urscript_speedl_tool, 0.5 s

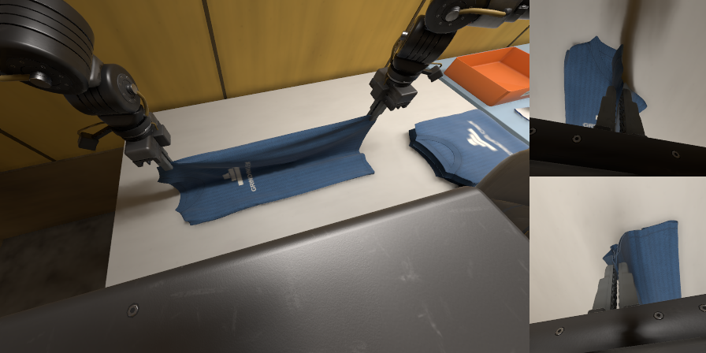R 338 385 442, 2 100 6, 26 6 -96, 5. L -257 385 260, 0 100 0, -26 0 97, 7. Base. Head -15 60. Camera 1351, 0 87 50, 100 0 0

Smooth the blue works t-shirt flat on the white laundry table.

speedl(in_tool([0.006, 0.091, -0.089, 0.03, 0.03, 0.00]), a=5) # right
rq_move(239) # right
speedl(in_tool([-0.003, -0.095, -0.085, 0.00, 0.00, 0.00]), a=5) # left
rq_move(240) # left
set_base([0.000, 0.000, 0.000])
set_head([0.00, 0.00])
